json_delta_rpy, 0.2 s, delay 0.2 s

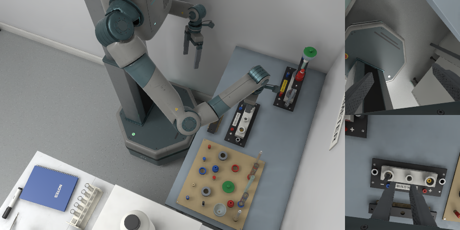R 575 -68 897, 0 0 -100, 0 -100 0, 30. L 200 118 837, 3 -39 -92, 71 -64 29, 128. Base. Camera 635 -850 2309, -24 38 -89, 91 41 -6

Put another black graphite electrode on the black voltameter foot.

{"right": {"position": {"x": -2.1, "y": -47.2, "z": 2.3}}}
